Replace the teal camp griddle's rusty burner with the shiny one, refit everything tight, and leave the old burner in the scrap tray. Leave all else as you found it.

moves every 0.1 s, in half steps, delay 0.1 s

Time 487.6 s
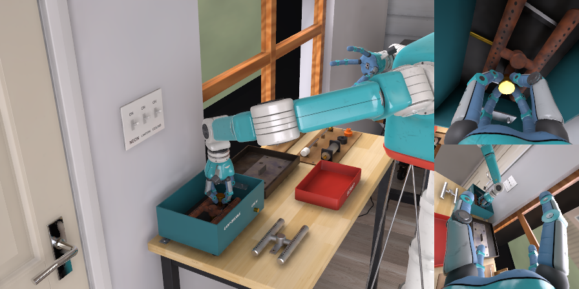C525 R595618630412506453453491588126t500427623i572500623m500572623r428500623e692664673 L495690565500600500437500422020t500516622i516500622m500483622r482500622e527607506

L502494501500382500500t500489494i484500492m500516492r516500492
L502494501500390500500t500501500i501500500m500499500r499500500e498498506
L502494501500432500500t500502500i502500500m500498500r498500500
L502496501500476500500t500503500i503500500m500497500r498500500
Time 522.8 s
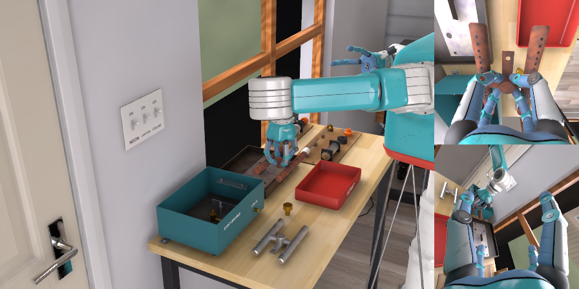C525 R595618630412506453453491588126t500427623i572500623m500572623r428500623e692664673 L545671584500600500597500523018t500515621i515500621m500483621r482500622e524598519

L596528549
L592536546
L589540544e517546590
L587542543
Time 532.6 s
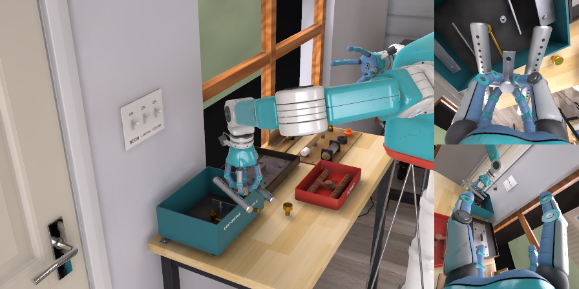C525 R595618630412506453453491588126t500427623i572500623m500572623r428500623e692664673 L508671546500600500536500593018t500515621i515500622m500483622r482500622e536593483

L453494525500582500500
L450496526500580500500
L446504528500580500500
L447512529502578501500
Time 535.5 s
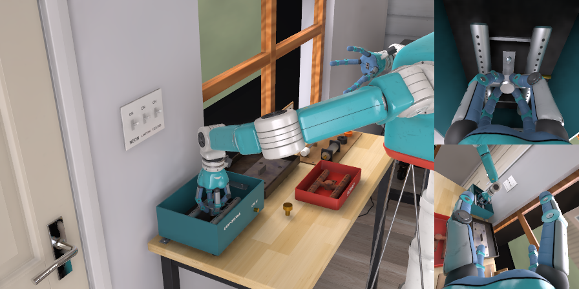C525 R595618630412506453453491588126t500427623i572500623m500572623r428500623e692664673 L489694556495600497596506527018t500515622i514500622m500483622r482500622e529613502

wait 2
Li457499454r544499455
L501502498t500473481i463499468m500540464r538499469
Lt500490495i485499492m500517491r516499492
Lt500501500i501500500m500499500r499500500
L501502498500500500500t500502500i502500500m500498500r498500500
Lt500503500i503500500m500497500r497500500
hold
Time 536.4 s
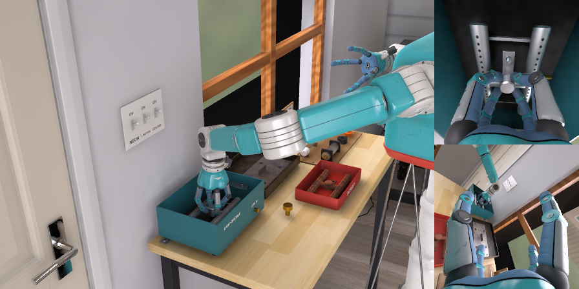C525 R595618630412506453453491588126t500427623i572500623m500572623r428500623e692664673 L489694556494600497596506527024t500518622i517500623m500481623r479500622e529613502

hold
Lm500499500
L503496500
L503482500
L500466500
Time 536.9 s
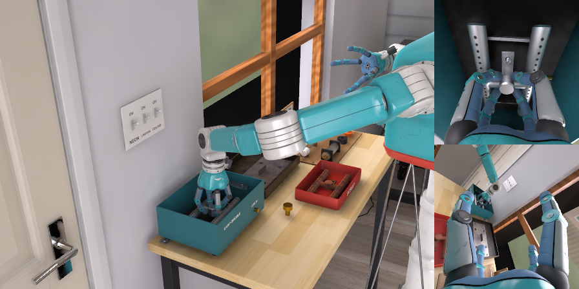C525 R595618630412506453453491588126t500427623i572500623m500572623r428500623e692664673 L490694556495600497596506527027t500519622i519500623m500479623r478500622e529612501

L500454500502494501500i502500500r501500500
L503448500502486501500t500505500i507500500m500496500r497500500
L512430501502474501500t500506501m500495500
L527420504501464498500r496500501
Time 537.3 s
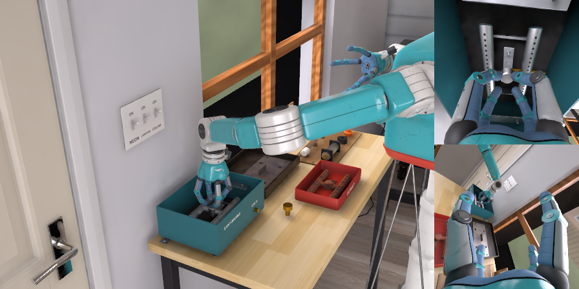C525 R595618630412506453453491588126t500427623i572500623m500572623r428500623e692664673 L490684556494600497594506535031t500522622i522500623m500478623r477500622e529606498

L553436508503456500500t500503501i503500500
L581462514503450500500
L596486514504448498500e507480480
L599496516504446498500e504488491
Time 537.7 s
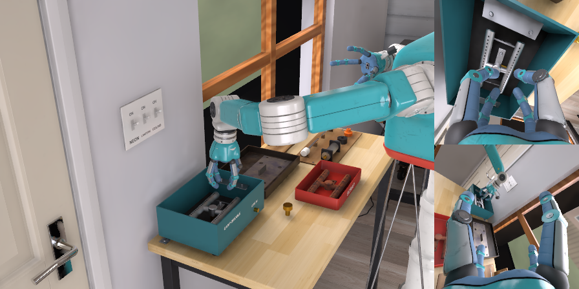C525 R595618630412506453453491588126t500427623i572500623m500572623r428500623e692664673 L503673559495600498577505564038t500526623i526500623m500474623r474500623e531600494

L600498518503442500500e503500492
L602498516503442500500
L602500516502442497500
L596502517502444497500
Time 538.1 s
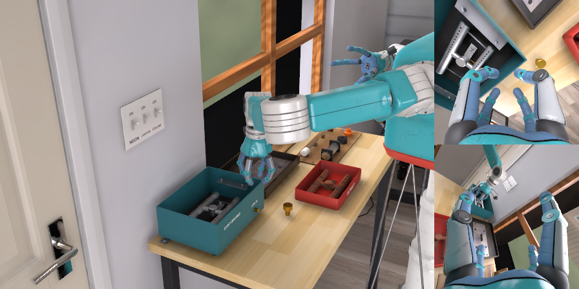C525 R595618630412506453453491588126t500427623i572500623m500572623r428500623e692664673 L526673562497600499544502590038t500526623i526500623m500474623r474500623e531601493

L587520516501446498500
L572542512501448498500
L544566507503454500500
L518576503503460500500
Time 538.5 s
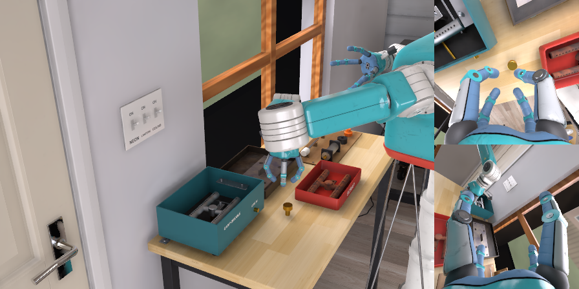C525 R595618630412506453453491588126t500427623i572500623m500572623r428500623e692664673 L543679566499600499506501600038t500526623i526500623m500474623r474500623e530610497

L504566498501470498500
L501546498501480498500
L501524498500490500500
L500508500
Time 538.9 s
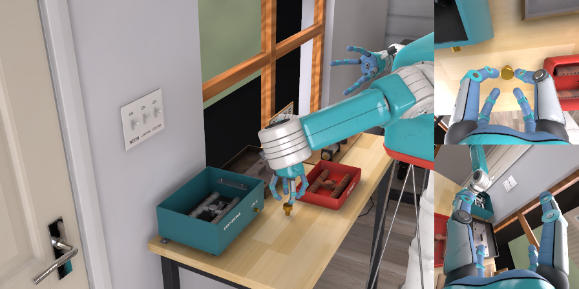C525 R595618630412506453453491588126t500427623i572500623m500572623r428500623e692664673 L544692566500600500486500599038t500526623i526500623m500474623r474500623e532617498

hold
hold
hold
L500510500
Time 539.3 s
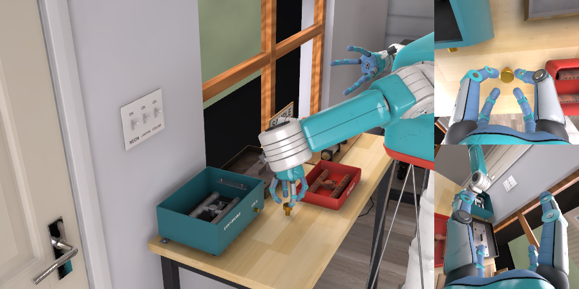C525 R595618630412506453453491588126t500427623i572500623m500572623r428500623e692664673 L544693566500600500486500599038t500526623i526500623m500474623r474500623e532618498

L499522502
L499524502
L500520500t500496500i496500500m500504500r505500500
L500516500t500495500
